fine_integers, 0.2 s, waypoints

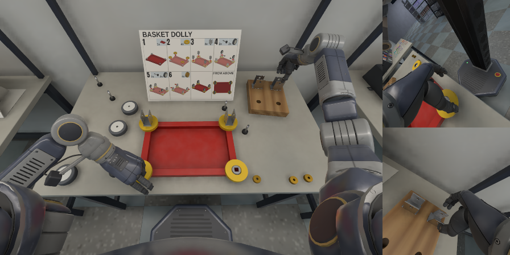R 700 -415 111, 0 0 -100, 99 -12 0, 48, tips 15 16 125, 23 78 126, 7 78 125, -10 40 67, -21 39 60. L 231 182 81, -1 0 -100, 44 90 0, 89, tips 15 5 124, 24 -99 126, 7 -99 126, -10 -40 66, -21 -39 59. Base. Head 0 57. Camera 103 0 598, 54 0 -84, 0 -100 0
70003,-41535,11056,-23494,-20800,-25,4755,1492,1567,12450,2340,7812,12560,653,7833,12539,-1025,4025,6656,-2118,3884,5964,23125,18205,8054,-7128,-30443,25,8899,1461,514,12427,2353,-9889,12550,655,-9882,12557,-1013,-4042,6581,-2138,-3884,5939,0,0,0,15,9977

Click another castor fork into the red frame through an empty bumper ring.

70016,-41363,11065,-23491,-20800,-26,4765,1503,1559,12451,2338,7830,12561,650,7838,12535,-1036,4032,6625,-2125,3929,5931,23129,18217,8051,-7128,-30445,47,8883,1468,503,12430,2350,-9844,12550,650,-9902,12557,-1025,-4012,6533,-2103,-3885,5944,-3,24,-1,17,9971
